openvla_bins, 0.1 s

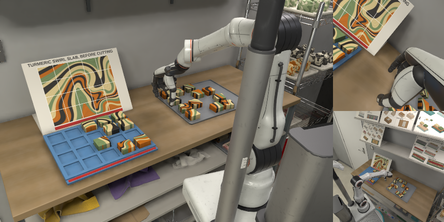R -13 -59 1309, -4 86 51, -65 -41 64, 52, tips 21 16 177, 21 117 178, 9 62 105, -14 57 94, -31 55 84. Base. Camera 724, 4 -85 -52

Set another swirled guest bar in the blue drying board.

138 123 138 128 120 123 99 128 128 128 128 128 128 128 128 128 128 128 128 128 128 128 128 128 128
